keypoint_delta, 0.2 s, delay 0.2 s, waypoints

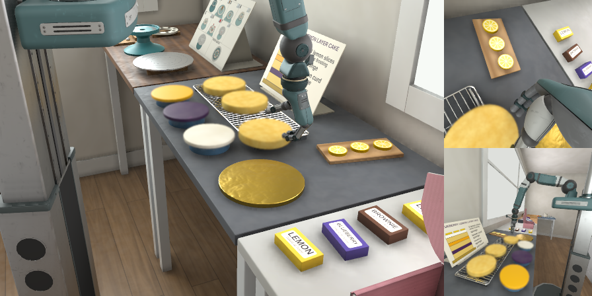R 164 533 1129, -36 80 48, 50 60 -63, 61, tips -4 -19 117, 21 57 125, 4 58 126. Camera 1469, -1 46 89, 100 1 0

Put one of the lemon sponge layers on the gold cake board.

R499507497506495511501501499t500500500i500500500m501500500
